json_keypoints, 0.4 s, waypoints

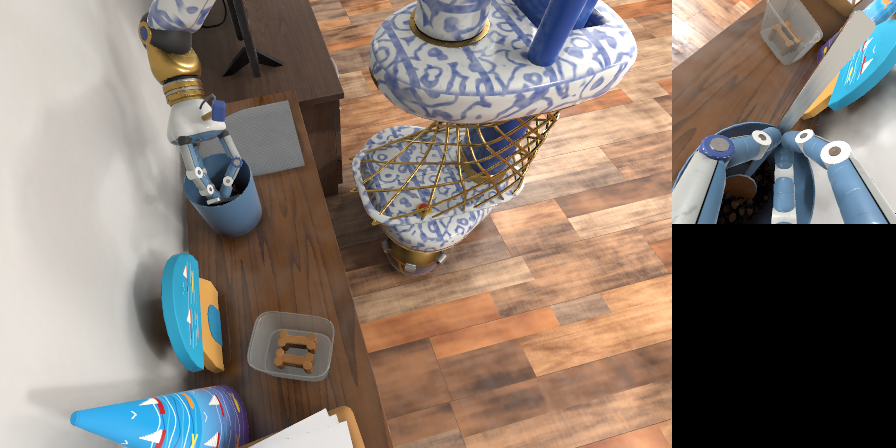R 569 265 134, -4 75 -67, 99 10 5, 0, tips 0 -12 145, 4 4 146, -6 4 146. Camera 441 669 633, -9 -50 -86, -97 24 -4
{"arm": {"points": [574.1, 175.4, 213.4, 558.9, 263.8, 133.1, 578.7, 265.9, 134.1], "thumb": [0.0, -11.5, 145.2], "index": [3.5, 4.1, 146.0], "middle": [-5.8, 3.6, 146.1]}}

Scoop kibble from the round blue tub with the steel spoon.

{"arm": {"points": [575.6, 183.2, 222.3, 542.6, 264.1, 135.2, 599.3, 270.3, 138.2], "thumb": [0.0, 14.6, 127.2], "index": [-28.7, -16.8, 112.3], "middle": [27.4, -15.8, 113.1]}}
